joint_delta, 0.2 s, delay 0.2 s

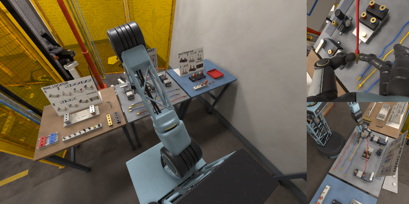R joints -8 43 -14 115 27 -11 124, 790 -109 127, 52 -25 -82, -78 -52 -34, 7, tips 0 -18 158, 30 107 170, 0 12 161, -30 102 173. Torso joints 630. Camera 7 165 927, 56 -31 -77, -49 -87 0

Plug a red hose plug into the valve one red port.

R631494604547295310502493t500516490i500493504m500474481r500498501 T503
